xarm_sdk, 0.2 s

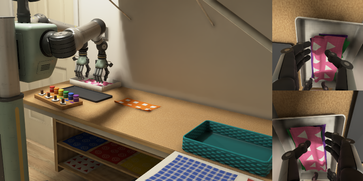R 661 -14 843, 1 0 -100, -100 7 -1, 39, tips 0 -29 144, 23 28 146, 0 29 146, -23 28 146. L 664 156 843, 1 0 -100, 100 -8 1, 39, tips 0 30 145, 23 -27 146, 0 -27 146, -23 -27 146. Base. Camera -978 -1274 1373, 82 50 -28, 52 -85 3
right.set_servo_cartesian([661.4, -13.6, 842.7, -179.2, 0.0, -94.3])
right.set_gripper_position(266)
right.move_thumb(0.0, -28.7, 144.4)
right.move_index(23.0, 28.1, 146.5)
right.move_middle(0.0, 28.5, 146.4)
right.move_ring(-23.0, 27.6, 146.4)
left.set_servo_cartesian([663.9, 155.7, 843.0, 179.2, 0.1, 85.7])
left.set_gripper_position(264)
left.move_thumb(0.0, 29.6, 145.4)
left.move_index(23.0, -27.3, 146.3)
left.move_middle(0.0, -27.3, 146.5)
left.move_ring(-23.0, -27.5, 146.4)
base.move(0.0, 0.0, 0.0)

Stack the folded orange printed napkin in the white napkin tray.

right.set_servo_cartesian([651.9, -13.3, 860.8, -177.6, 0.0, -94.0])
right.set_gripper_position(265)
right.move_thumb(0.0, -29.1, 145.4)
right.move_index(23.0, 27.4, 146.4)
right.move_middle(0.0, 28.3, 147.3)
right.move_ring(-23.0, 27.5, 146.4)
left.set_servo_cartesian([656.8, 155.7, 860.9, 177.6, -0.2, 85.7])
left.move_thumb(0.0, 29.5, 145.5)
left.move_index(23.0, -27.9, 146.3)
left.move_middle(0.0, -27.6, 146.4)
left.move_ring(-23.0, -27.3, 146.3)
base.move(0.0, -0.1, 0.0)
